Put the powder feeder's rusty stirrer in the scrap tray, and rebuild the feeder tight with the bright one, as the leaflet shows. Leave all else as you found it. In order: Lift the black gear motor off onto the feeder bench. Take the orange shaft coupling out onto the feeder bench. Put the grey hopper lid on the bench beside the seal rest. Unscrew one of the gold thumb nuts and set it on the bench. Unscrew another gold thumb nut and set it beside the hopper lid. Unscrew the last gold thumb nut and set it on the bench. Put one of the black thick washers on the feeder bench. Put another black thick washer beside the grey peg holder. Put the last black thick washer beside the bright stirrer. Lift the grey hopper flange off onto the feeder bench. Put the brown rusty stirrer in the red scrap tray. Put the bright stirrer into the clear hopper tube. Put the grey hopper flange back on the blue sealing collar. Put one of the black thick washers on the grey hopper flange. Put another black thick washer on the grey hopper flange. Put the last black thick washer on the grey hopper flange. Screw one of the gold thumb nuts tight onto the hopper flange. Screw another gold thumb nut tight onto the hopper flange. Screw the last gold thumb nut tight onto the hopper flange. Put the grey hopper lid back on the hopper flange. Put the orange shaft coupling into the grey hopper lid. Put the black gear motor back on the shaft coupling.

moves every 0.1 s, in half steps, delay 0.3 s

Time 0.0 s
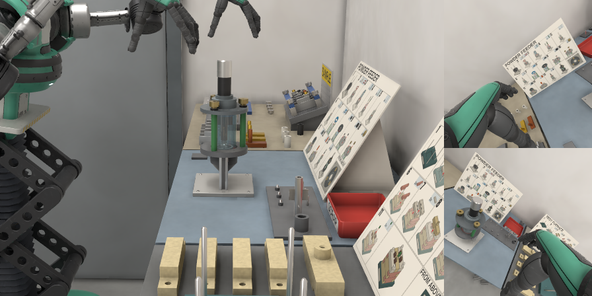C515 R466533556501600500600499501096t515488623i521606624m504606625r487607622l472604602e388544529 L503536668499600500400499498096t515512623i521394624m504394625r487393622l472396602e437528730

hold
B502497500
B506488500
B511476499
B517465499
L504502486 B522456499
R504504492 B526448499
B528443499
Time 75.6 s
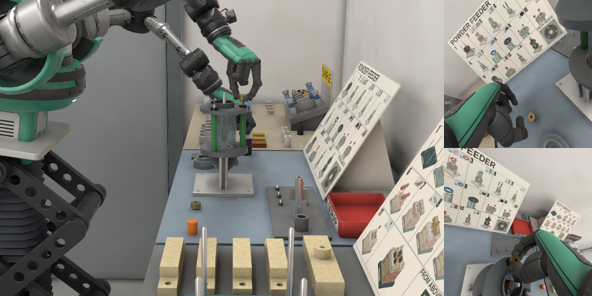C515 R508564602500600500587500451013t515531625i524560626m507559625r490541557l478541551e462501533 L503603649500600500400500500013t517473607i518433607m506456574r490460566l478461560e433526715

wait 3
L500500500
hold
hold
R500480500 L500500500
R499460496 L500498500
R489452480 L498480497500496500500
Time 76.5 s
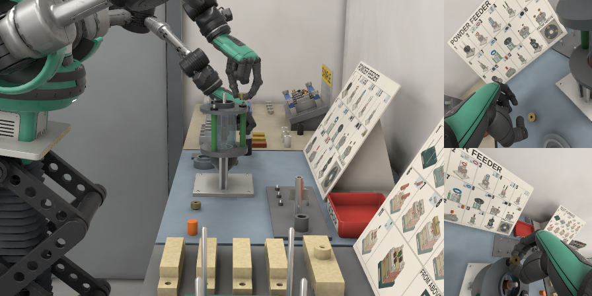C515 R508564602500600500590500456013t515531625i524560626m507559625r490543556l478542550e462501532 L503603649500600500400500500013t517473607i518433607m506456574r490460566l478461560e433526715

R478460459500498500500 L497458492500490500500
R464480432500496500500 L498434484500486500500
R453498412501494502500 L498414478500482500500
R449508403501494502500e457504394 L497402477500478500500
R447510401500494500500e448508396 L497396477500478500500
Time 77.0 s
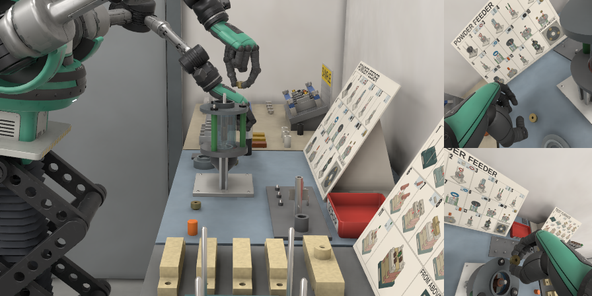C515 R506556598500600500590499457013t515531625i524560626m507559625r490543556l478542550e459498527 L503599648500600500400500497013t517473607i518433607m506456574r490460566l478461560e433525715

R447516404498494501500e444518401 L494396474500478500500e521450475
R449524407498494501500e440526405 L492398468501476502500
R454542414498494501500 L484410451501474502500
R462562423498492501500 L477424432500474500500
R484582441498492501500 L470446417500476500500
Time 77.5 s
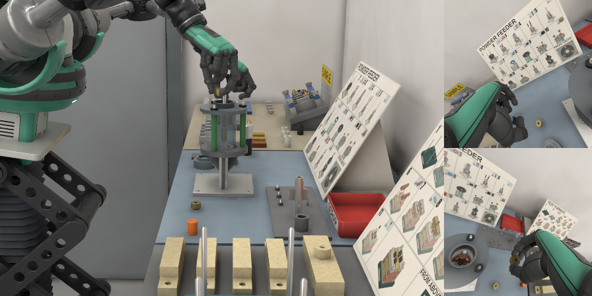C515 R493557575501600501592499462013t515531625i524560626m507559625r490543556l478542550e448500501 L502575643500600499402500479014t517473607i518433607m506456574r490460566l478461560e436517712

R503594459498494501500 L465466408500476500500e555452415
R509602473500494500500 L467484414500478500500e550460412
R504606476500494500500 L472496426500482500500e540472422
R496608475500494500500 L479518451500490503500
R489604473500494500500 L487536474
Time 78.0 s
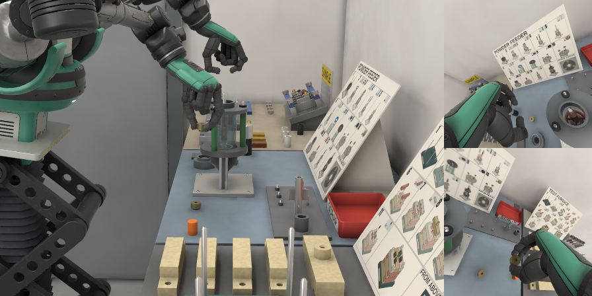C515 R486575557500600500595500468013t515531625i524560626m507559625r490543556l478542550e437512484 L496558625501600500409500458014t517473607i518433607m506456574r490460566l478461560e448504696

R480598475e484556480 L497546492
R476588476500496500500e477562480 L499540498
R478572482 L500524500
R481556489
R489544496
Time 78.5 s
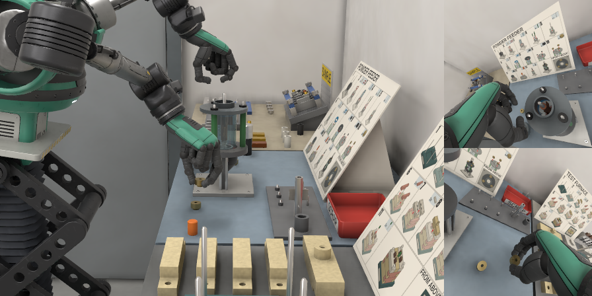C515 R485602551499600500596501473013t515531625i524560626m507559625r490543556l478542550e435525480 L491563614500600500413500450014t517473607i518433607m506456574r490460566l478461560e455502684

R496538498e498532501
R500524500e497526500
Re499508498
hold
R500504500500500500500
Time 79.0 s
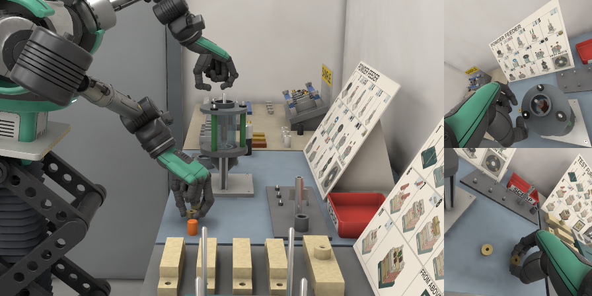C515 R481616548499600500597501474013t515531625i524560626m507559625r490543556l478542550e433535479 L491566614500600500413500450014t517473607i518433607m506456574r490460566l478461560e456503684

Rt503521492
hold
R500500500
hold
hold
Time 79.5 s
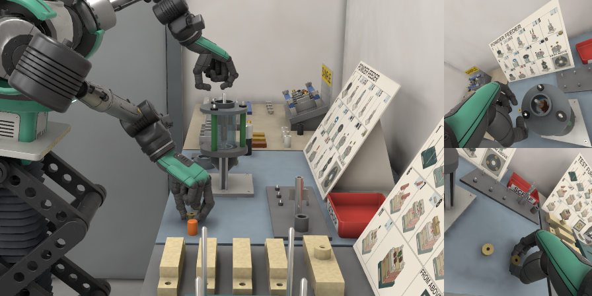C515 R482617548500600500597500474013t516531624i524560625m507559625r490543556l478542550e433536479 L491566614500600500413500450014t517473607i518433607m506456574r490460566l478461560e456503684

hold
R500500500
hold
hold
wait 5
Rt501520493m499491496
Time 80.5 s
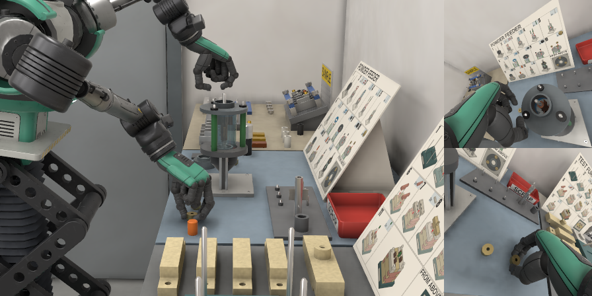C515 R482617548500600500597500474013t516531624i524560626m507559625r490543556l478542550e433536479 L491566614500600500413500450014t517473607i518433607m506456574r490460566l478461560e456503684

Rt501511497i499494498m499495498 L500508500
Rt500501500i500499500m500499500 L499526498
Rt500499500i500501500m501501500 L499538498499498498500
R500500500t500499500i500502500m501502500 L499538498
Rt500499500i500503500m500503500 L500528500500500500500
Rt500498500i500503500m500503500 L500514500
R500494500t500495500i500508500m500507500r500499502l500499501 Lt500495500i500505500
R500480500i500508500m500506500r500498506l501498505
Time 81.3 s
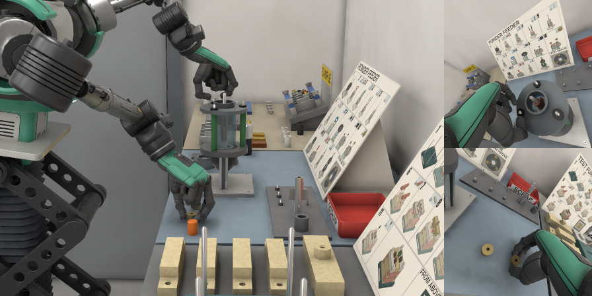C515 R482617548500600500597500474017t516529625i524561626m507561625r490543556l478542550e433536479 L491572614500600500414500449014t517473607i518433607m506456574r490460566l478461560e457506683

R500460500t499498500i500504500r500499505l500498504
R500442500m499501500r500499503l501498505 Lt500498500i500505500
R498438501i500499500r500498504l500499504
R500448500t500501500l501500504 Lt500498500i500505500
R500466500i500499500l500500502 Lt500501499i500501499r500500499
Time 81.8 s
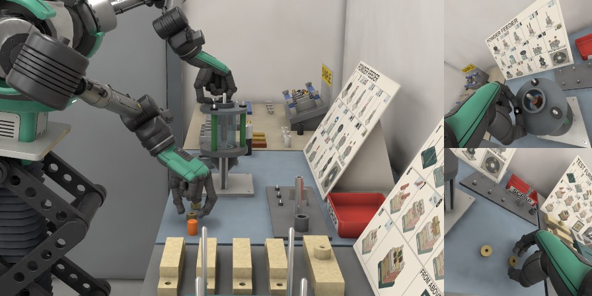C515 R482613548500600500597500474030t516524625i524570626m507568625r490541560l478540554e432535478 L491574614500600500413500450007t517469607i518438608m506456574r490460566l478461560e458507683

R500484500r500500502l500500502 Lt501498498i501503498m500500498r500500497l501499498
Rl500500501 Lt501497498m500500497
Rr500501501 Lt501495498i501504498m500500497r500500497l501500497
Lm500500497r500500497l501500497
Li500505498m500500497r500500497
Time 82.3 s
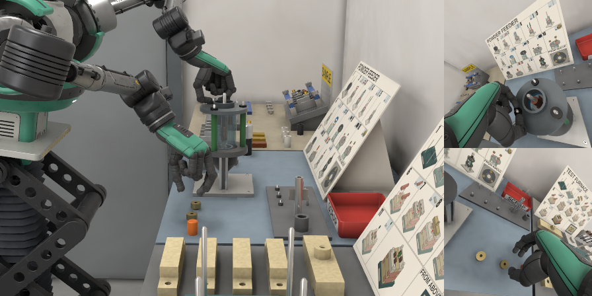C515 R481602548500600500597500474028t515525625i524568626m506568625r490539565l478539559e428532476 L491574614500600500414500450006t517469606i518440607m506456574r490460565l479461559e458507683

Lm500500497r500500497l500500498
Lm500500497r500500497l500500498
R500500500
Lt499497499m500500497r500499497l500499498
hold
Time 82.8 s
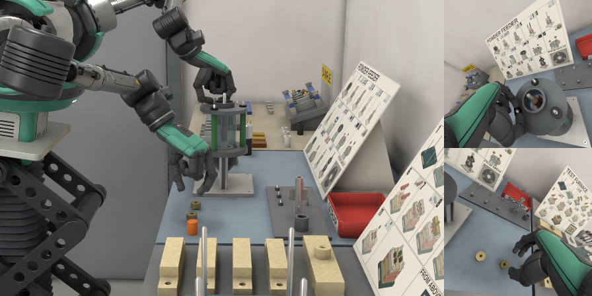C515 R481602548500600500597500474028t515525625i524568626m506568625r490540566l479539560e428532476 L491574614500600500414500450004t518467606i518440608m506456569r490460561l479460555e458507683

Rt500499500i500502500 Lm500500497l500499498
Rt500492501i499510502m499492495
Rt499479502i496523502m499481480 Lm500499498r499499499l500499499
Rt500469500i494531499m500479464
Rt500471497i493526496m501485459
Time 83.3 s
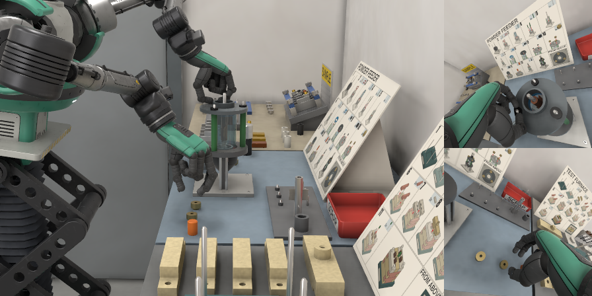C515 R481602548500600500597500474029t515525625i524569626m506568625r490540566l479539560e428532476 L491574614500600500414500450004t518467606i518440608m506456564r491459557l479459552e458507683

Ri495515496m501494475 Lr500498499
Rm501498486
Ri499502499
Rm500500496
R509490505t500504501i499495501 L500490500
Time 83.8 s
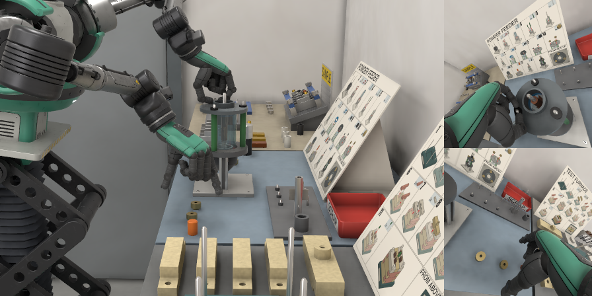C515 R481602548500600500597500474070t515489623i516605624m506544579r490540566l479539560e428532476 L491574614500600500414500450005t518467606i518440608m506455563r490457556l478458551e458507683

R528472513500502500500t500510501i499490501e524480511 L500470500
R537446521500506500500t500512501i500486501 L500448500e488478504
R528420529500508500500t500512499i500486494 L500432500e484468505
R509402531500510500500t500510494i500486487 L506428508500502500500
R497394528500510500500t500512487i501488483 L519440523500504500500
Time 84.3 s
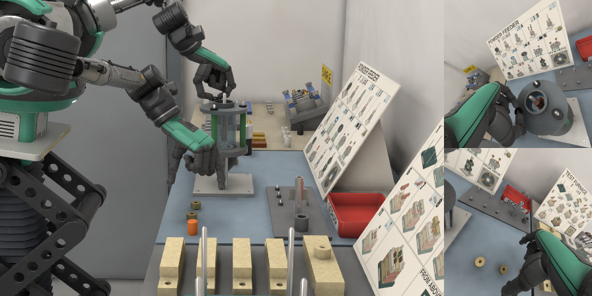C515 R485598550500600500596500473060t515495624i515597625m506543574r490540566l479539560e431530477 L491570614500600500414500450005t518468607i518440608m506455563r490457556l478458551e457506683

R491394530500510500500t501511484i502490489 L538464544500508500500
R487396536500510500500t501509488i502490495 L559490565500514500500
R493406549498512501500t501511493i501490499e541446549 L573510580502518499500
R505420570498514501500t501510498i500495500e558442569 L576522586502520499500e467534562
R517438589498512501500t500505499i500496500e569448591 L569536581500520500500e468534553
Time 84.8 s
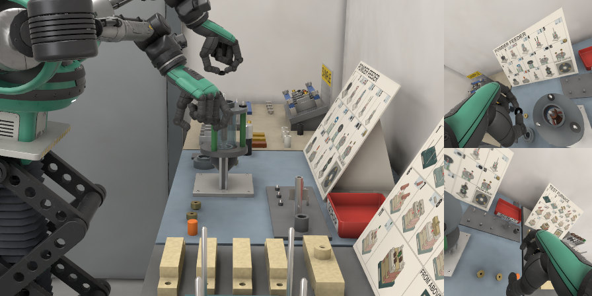C515 R486573557501600501593500464031t516514610i516576608m506543574r490540566l479539560e438520483 L497557619500600500411500454005t518468607i518440608m506455563r490457556l478458551e452502688

R521458601500512500500t500501500e569458603 L563554573500522500500e474538544
R520476602501510502500e557462608 L550576560502522499500e480544536
R519486598501510502500t501503500e541458606 L535596544500522497500e488544530
R515502577500508500500t501500500i500499500e527470586 L521608529499520498500
R507524548t500502499i500497499m500500498r500500499l500500499 L512612521499520498500
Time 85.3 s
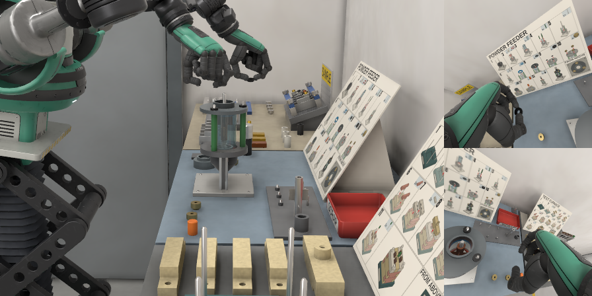C515 R488556578500600500589500454017t516523606i517567608m506543574r490540566l479539560e452507501 L515566639499600500404499471005t518468607i518440608m506455563r490457556l478458551e445510702

R503542523502502499500t500501500i500500499m500501500r500500501l501500500 L509614518499518498500
R502546506t500503499i500498499m500500499r499500500l500500499 L508614517499518498500
R500536500t500501501i500502501m500500501r500500501l500500501 L510612515500518500500e504538502
R499518498i500501501 L506606513500518500500e508532497
Rm500500501 L505592509499514498500e509530493
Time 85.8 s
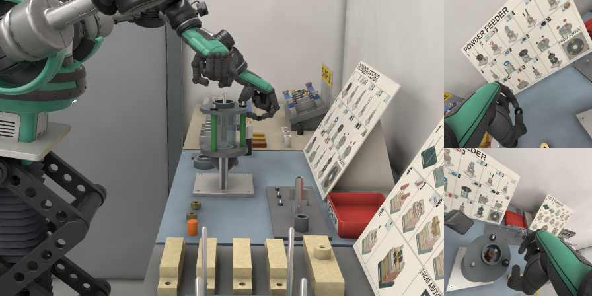C515 R491561592500600500586500450014t517526606i517566607m506544573r490540566l479539559e460503520 L520594647500600500401500488005t518468607i518440608m506455563r490457556l478458551e443522708

L502574506499508498500
L501558502499504498500
L500548500
L499534498
L499516498
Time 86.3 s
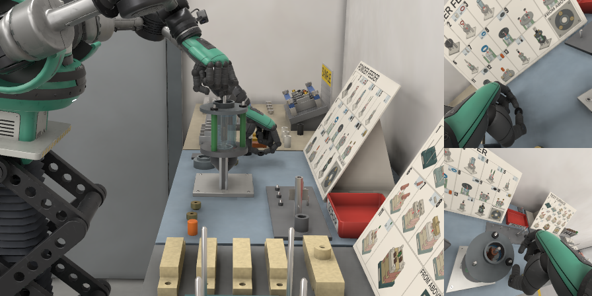C515 R491565592500600500587500450014t517527607i517567608m506543574r490540566l478539560e460505520 L521617650500600500400500499005t518468607i518440608m506455563r490457556l478458551e445531707

hold
hold
L500502500
R500508500 Lt500498499i501503499
R501528502 Lt500499500i500501500
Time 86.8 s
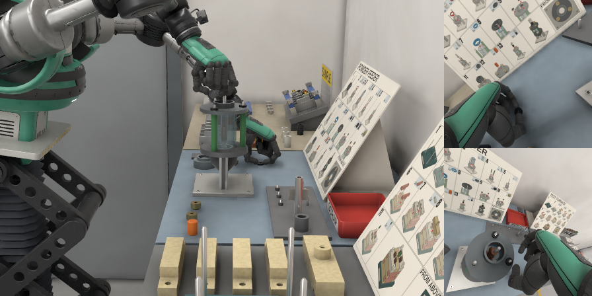C515 R491565592500600500587500450014t517527607i517567608m506543574r490540566l478539560e461505520 L521622650500600500400500500005t517468606i518440608m506455563r490457556l478458551e446534706

R501540502 Lt500501500i500499500
R503540500 L500502500t500502500i500498500
R502528499 Lt500503501i500497500
R500514500 Lt500504500i500497500
Rt500505500i500495500 L500492500t500506501i499492500m500501504r500501502l500501502
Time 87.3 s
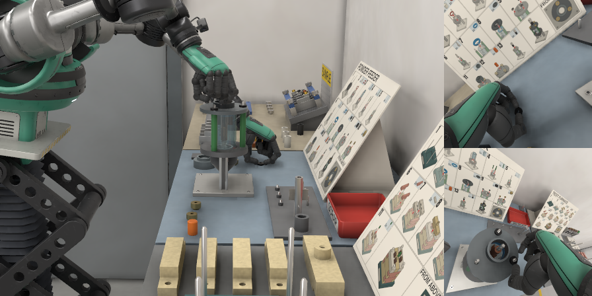C515 R491570592500600500587500450014t517527607i517567608m506543574r490540566l478539560e462507521 L521623650500600500400500500006t517468606i518440608m506455563r490457556l478458551e446534706

L500476500t500504500m500500506r500502506l500501503
Ri500495500 L500456500i499496500m500500506r500502504
Ri501495500 L498440501m500500506r500503504l501501505e489470512
Rt500497499i500495500 L500436500i500501500m500501505r500502504l501501504
Ri500495500 L500448500m500501504l501501504
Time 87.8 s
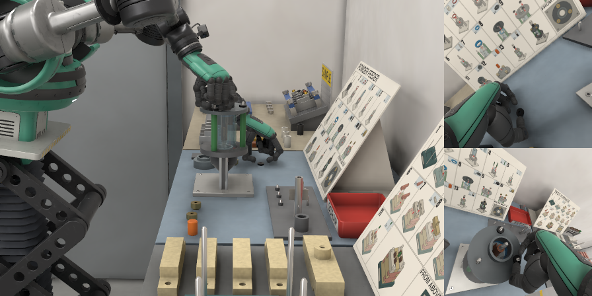C515 R492573592500600500587500450008t517530607i518563608m506543574r490540566l478539560e462509521 L521620650500600500400500500016t517474607i517431608m506456567r490458559l478459554e445534706

Rt501500499i500500499l500500499 L500466500
Rt501504499i501499499m500500498r500500498l501500498 L500484500r500500502
Ri500498499m500500497r500500497l501500497 Ll500500501
Rt500504499m500500497 L500498500r500499501
Ri501496498m500500497r500500497l500500497 Lr500499501
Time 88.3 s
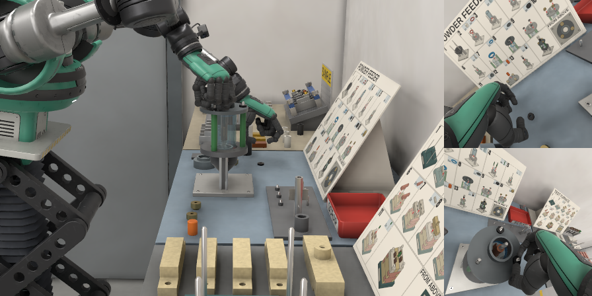C515 R492573592500600500587500450007t518529606i518559607m506543574r490540566l478539560e462509521 L521608650500600500400500500015t517475607i517432608m506457574r490461564l479461559e443528708

Rt500503499i501495498m500500497r500500497
Rm500500497l500500498 L500500500
Rm500500497r500500497l501501498
hold
Rm500500497r500500497l500501498
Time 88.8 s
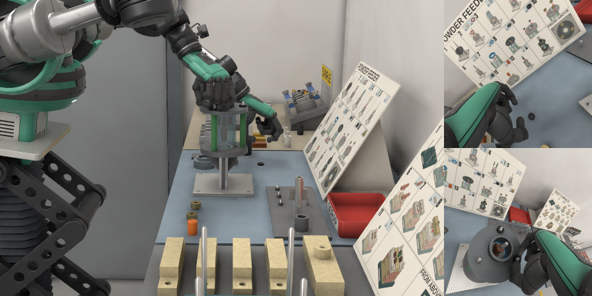C515 R492573592500600500587500450004t518532606i519559608m506544569r491540561l479539555e462509521 L521607650500600500400500500015t517474607i517432608m506457574r490460566l479461560e443528709

hold
R500492500 L499490498500498500500t500499500i500501500
R500472500m500501498r499501499l500501498 L496472495500492500500
R500450500e489474496 L494444489500482500500
R500432500e485466497 L492418483500474500500e505466491
R504428492500498500500i501495497r500501499 L489402480500468500500e510456484
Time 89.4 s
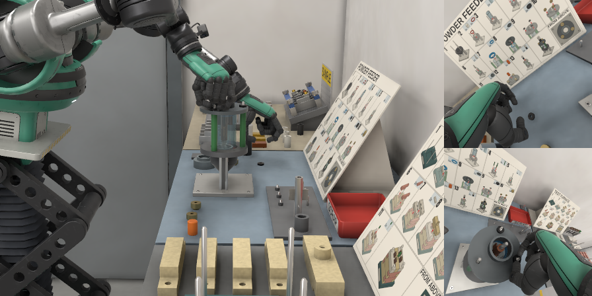C515 R491572592500600500587500450004t518532607i518559608m506544565r491540558l479541553e462509521 L521607650500600500400500499015t517474607i517432608m506457574r490460566l479461560e442528709

R510438474500496500500 L488392479500466500500
R520462451500492500500 L487392474501464502500
R532490424500488500500r500502499 L488394472501464502500
R539508405500484500500 L487400462501462502500e526452459
R540520396500482500500 L485412448501462502500e534446443
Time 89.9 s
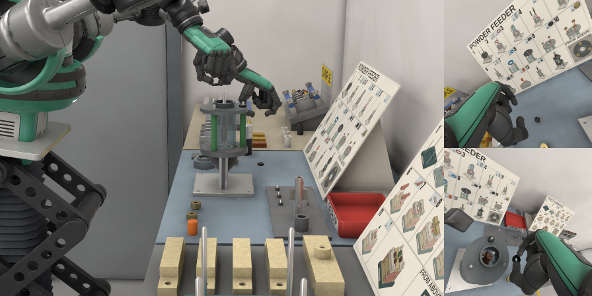C515 R492557590500600500587500451005t518532607i518559608m506545563r490541557l478542551e458502518 L519586646501600499403501477014t517474607i517433608m506457574r490460566l479461560e443520707

R537530399500482500500 L479428432501462502500
R534544404500482500500 L477446416500462500500
R527560412499482498500 L475464405500462500500
R522574421500482497500e448544441 L475478397500464500500e547476389
R517584431502484499500 L475488397501466502500e532464383
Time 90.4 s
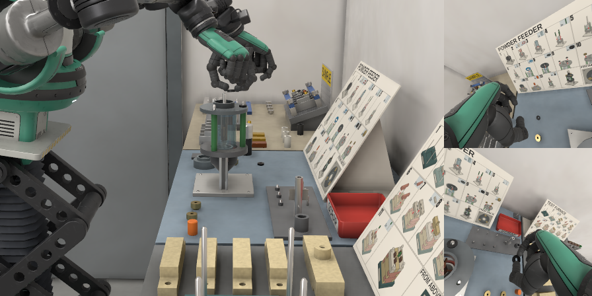C515 R502559567500600500593500464005t518532607i518559608m506545563r490543556l478542551e448509496 L515563635500600500416500446014t517474607i517433608m506457574r490460566l479461560e450508695

R511590437502484499500 L477492406501468502500e514454386
R508592443500484500500 L482502425500474500500e507466405
R508594445499484498500 L487526454e506492444
R508596445500484497500 L495544481498496501500
R511596446502484499500 L499546496
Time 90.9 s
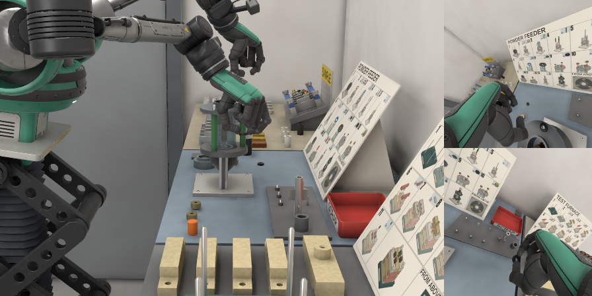C515 R507579547500600500598501479005t518532607i518559608m506545563r490543556l478542551e436520481 L509557610500600501437501422014t517474607i517433608m506457574r490460566l479461560e460500668

R509592447502484499500 L500534500
R509588450499484498500 L500518500
R506578459500488497500
R503564475502494499500
R501552489500498500500e512508506
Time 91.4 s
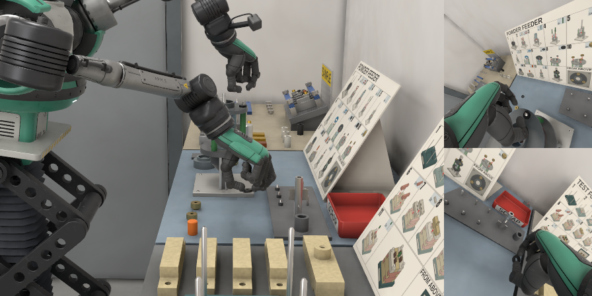C515 R510603533499600500600501494005t518532607i518559608m506545563r490543556l478542551e428530476 L508566604500600500442500418014t517474607i517433608m506457574r490460566l479461560e462501660

R502544496
R502532499
R499516498
hold
R500504500500500500500
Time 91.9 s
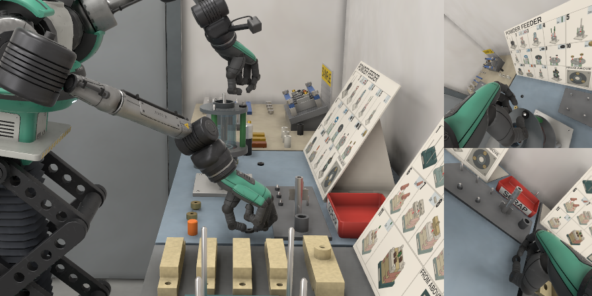C515 R511620527500600500600500500005t518532607i518559608m506545563r490543556l478542551e428534476 L508566604500600500442500418014t517474607i517433608m506457574r490460566l479461560e462501660

R500504500
hold
R500500500
hold
hold
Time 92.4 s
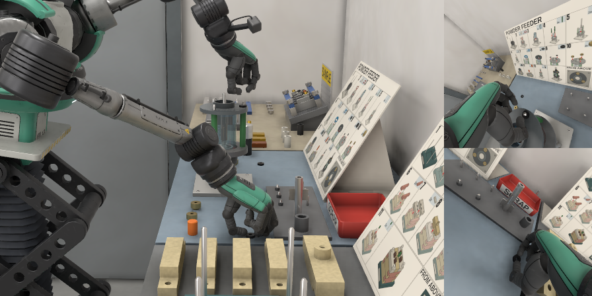C515 R511621527500600500600500500005t518533606i518560608m506545563r490543556l478542551e429534477 L508566604500600500442500418014t517474607i517433608m506457574r490460566l479461560e462501660

hold
R500500500
hold
hold
hold
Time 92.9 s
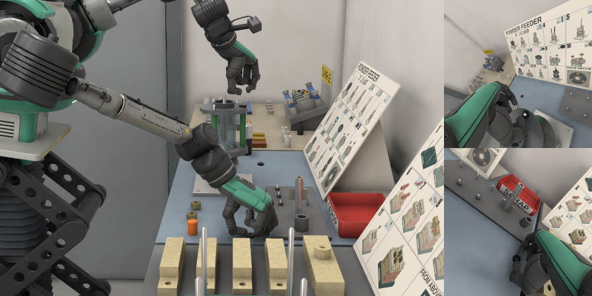C515 R511621527500600500600500500005t518533606i518560608m506545563r490543556l478542551e429534476 L508566604500600500442500418014t517474607i517433608m506457574r490460566l479461560e462501660

Rt499502499i501494497
Rt499501499i500497498 L500510500
Rt500500499i500499500 L499528498
R500500500t500499500i500501500 L497538500500498500500
Rt500498500i500502500 L497536500
Rt500497501i500503500 L500524500
Rt500497500i500504500m500500501 L500512500
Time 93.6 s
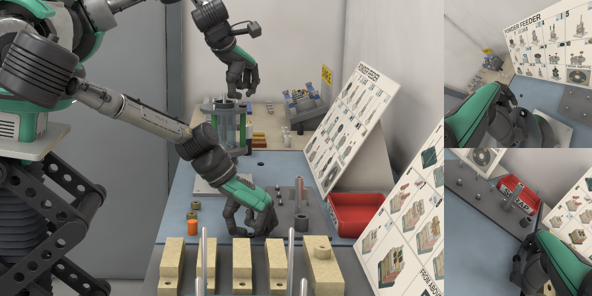C515 R511621527500600500600500500005t518532606i518560608m506545563r490543556l478542551e429534477 L508570604500600500442500418014t517474607i517433608m506457574r490460566l479461560e462503660

R500492500t499495500i499506500m500499505r500499502l501498503 Lt500495500i501505500
R500478500i499505500m500498507r500498506l500498505
R500458500m500499507r500498504l500499504 Li500505500
R498440501m500500506r500497504l500499502 Li500505500
R500438500r500498503l500500502 Lt500499500i500505500
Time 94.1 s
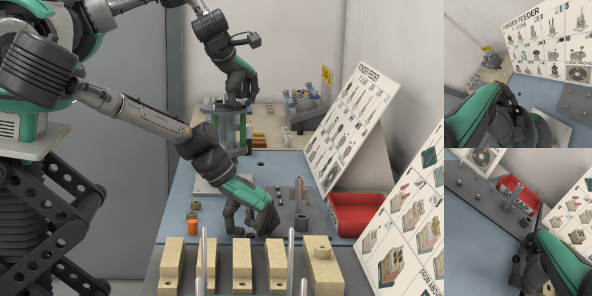C515 R511620527500600500600500500013t517527606i518566608m506544566r490542557l479540552e429534476 L508574604500600500443500418010t517471607i518435608m506457574r490460566l479461560e463505659

R500448500r500499503 Lt500502500i500501500
R500468500r500500502 Lt500500499i500501499r500500499l500500499
Rm500500501r500500502l501500502 Lt500498498i500503498m500500497r500500497l500500497
hold
R500500500r500501501 Lt501497499i501504499m500500497r500500497
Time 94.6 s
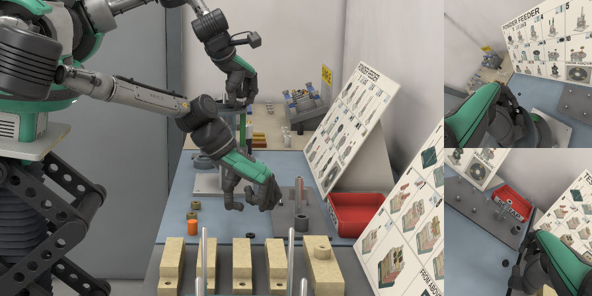C515 R511607527500600500600500500015t517526606i517568608m506543574r490539563l478540557e424532474 L508574604500600500443500418007t517470607i518440608m506457574r490460566l479461560e463505659

Rr500501501l500500501 Li501505498m500500497r500500497l501499498
Lt500496499m500500497l501499498
Li501506498m500500497r500500497l501499498
Lm500500497r500500497l500500498
hold
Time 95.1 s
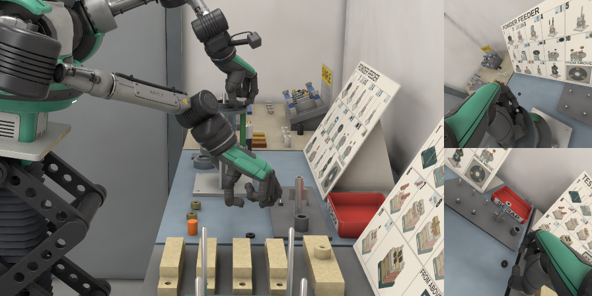C515 R511606527500600500600500500015t517526606i517568608m506543574r490540565l479539559e424531474 L507574604500600500443500418005t518468606i518440608m506457569r490460562l479460556e463505659

Lm500500497r500499498l500500498
hold
Rt500499502i500501502
Rt501494509i500509510m499501511 Lm500499498r499499498l500499499
Rt502481517i501523517m498514535
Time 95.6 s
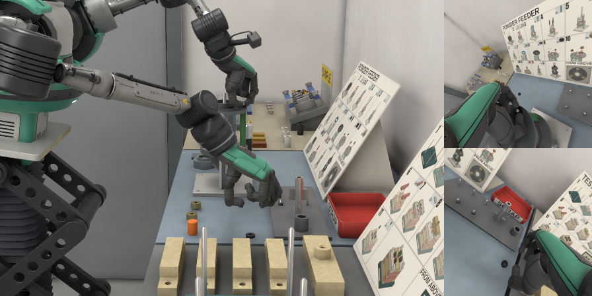C515 R511606527500600500600500500015t517526606i517568608m506543574r490540566l479539559e424531474 L508574604500600500443500418005t518468607i518440608m506457565r490459558l479460553e463505659

Rt501470515i503532513m499537547
Rt499470507i506526505m501558537 Lm500499500r500498499l500499499
Rt498482501i506513500m502543516
Rt497491499i504504499m501529502
hold
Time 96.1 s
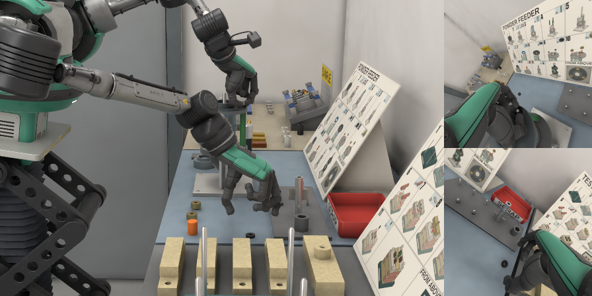C515 R511606527500600500600500500065t518501624i519598625m505566618r490540566l479539559e424531474 L508574604500600500443500418005t518468607i518440608m506456563r490458556l478459551e463505659

hold
R499482511500496500500t499507501i500494501m500496500 L500482500
R496462524500492500500t500513501i500488501m500489500 L500460500
R492438542500486500500t500515501i500485501m500489500 L498438501e487470506
R488422553500484500500t500512500i500488500m500489500 L498430504t501498498i501504497e484466505
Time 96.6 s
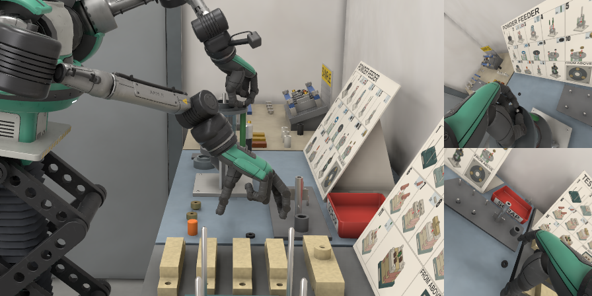C515 R511606527500600500600500500096t515488623i524605624m506606625r490540566l479539559e424531474 L507574604500600500443500418006t518468607i518440608m506455563r490457556l478458551e463505659

R489412560502482499500t500506500i500490500m500488500e509472505 L502432516500506500500t500497499i500503499
R490414559500480500500t500507500i500496500m500490500e515468509 L510448533500510500500t500500501i500500502m500502511r500503510l501503509
R495442539i500497500m500495500e511478507 L511472530500508500500t500497502i500502503
R498478517m501500500 Lt500497502i500503502
Rt500499500i500499500m500499500 L500500500t500496500m500499503r500500503
